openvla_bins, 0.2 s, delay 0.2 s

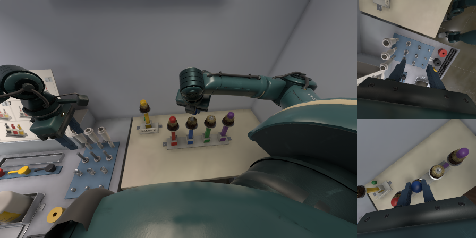R 66 -40 543, 15 27 95, 95 23 -22, 26. L -339 63 432, 0 68 74, 20 72 -66, 54. Base. Head -31 47. Camera 619, 0 -68 -73

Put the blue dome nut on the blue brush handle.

128 129 129 128 128 128 33 128 128 128 128 128 128 125 128 128 128 128 128
